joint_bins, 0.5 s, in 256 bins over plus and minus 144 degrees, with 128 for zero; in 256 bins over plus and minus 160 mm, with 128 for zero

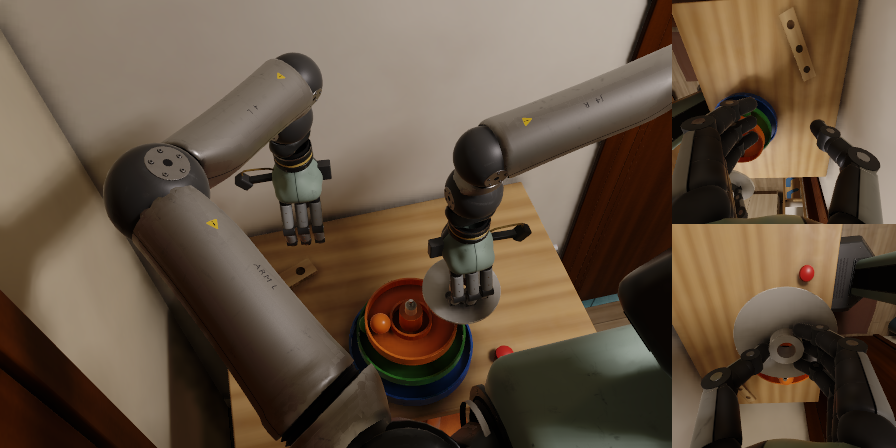R joints 103 5 -110 102 -69 8 7, 446 33 213, 1 0 -100, -100 0 -1, 34, tips 0 -24 144, 23 19 145, 0 28 147, -23 18 145. L joints 112 32 -124 84 -71 21 -49, 604 256 265, -1 1 -100, 99 -15 -1, 62, tips 0 40 145, 23 -39 147, 0 -39 147, -23 -38 147. Torso joints 916. Base. Camera -56 273 1101, 60 -6 -80, -21 -97 -8

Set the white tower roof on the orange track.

127 117 128 116 128 131 128 39 128 128 128 128 128 128 128 128 128 128 128 128 128 128 128 128 128 128 128 126 128 128 128 128 128 128 128 128 128 128 128 128 129 128 128 128
